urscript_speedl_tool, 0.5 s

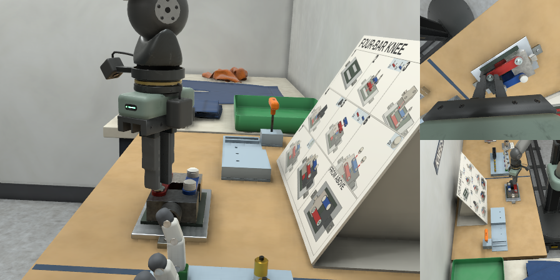R -64 213 606, 1 100 0, 51 0 86, 18. Camera 282, 1 25 97, 100 -4 0

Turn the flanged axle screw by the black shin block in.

speedl(in_tool([0.000, 0.000, 0.000, -0.01, 0.01, -2.23]), a=5)
rq_move(214)
